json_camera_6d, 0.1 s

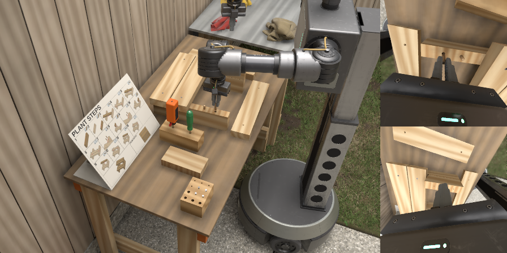R 203 -480 1956, 0 71 70, 100 -4 4, 0. L 117 -106 1825, 0 72 70, -92 -28 29, 8. Base. Camera 1338, 0 -72 -70
{"right": {"position": [0.203, -0.480, 1.956], "rotation": [-0.058, -0.699, 0.713, 0.998, -0.037, 0.044], "gripper": 0.000}, "left": {"position": [0.117, -0.106, 1.825], "rotation": [-0.401, 0.637, -0.658, -0.916, -0.281, 0.286], "gripper": 0.008}, "base": [0.000, 0.000, 0.000]}

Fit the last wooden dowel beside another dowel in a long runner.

{"right": {"position": [0.202, -0.480, 1.956], "rotation": [-0.058, -0.699, 0.713, 0.998, -0.037, 0.044], "gripper": 0.000}, "left": {"position": [0.117, -0.096, 1.834], "rotation": [-0.401, 0.637, -0.658, -0.916, -0.281, 0.286], "gripper": 0.000}, "base": [0.000, 0.000, 0.000]}
